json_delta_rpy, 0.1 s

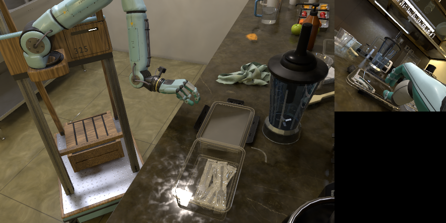R 612 452 78, 54 49 -69, 51 46 72, 17, tips 15 31 124, 24 63 125, 6 63 125, -10 40 66, -21 39 60. Camera 1424 91 765, -74 23 -64, 35 93 -7

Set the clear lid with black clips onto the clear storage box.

{"arm": {"position": {"x": 3.4, "y": -1.6, "z": -12.5}, "rotation": {"roll": 0.6, "pitch": -0.5, "yaw": 1.3}, "grip": 0.17}}
